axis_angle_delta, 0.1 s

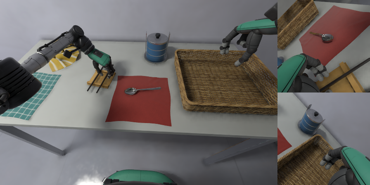R 488 -286 241, 0 0 -100, 96 26 0, 51, tips 15 14 124, 24 80 125, 6 80 126, -10 40 66, -22 39 60. L 593 211 34, -1 1 -100, 19 98 1, 26, tips 15 -27 124, 24 -69 125, 6 -68 125, -10 -40 65, -21 -39 59. Base. Head 3 46. Camera 125 4 490, 62 4 -79, 5 -100 -1

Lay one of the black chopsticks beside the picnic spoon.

right position: 0.0 0.0 0.0; gripper: 5.1; thumb: 0.0 0.0 0.0; ring: 0.0 0.0 -0.1; little: 0.0 0.0 0.0
left position: 0.2 -0.2 -1.1; rotation: 0.00 -0.88 -0.48 0.1; gripper: 2.7; thumb: -0.1 0.2 0.1; index: 0.0 0.1 0.0; middle: 0.0 -0.1 0.0; ring: 0.0 0.0 0.1; little: 0.0 0.0 0.0
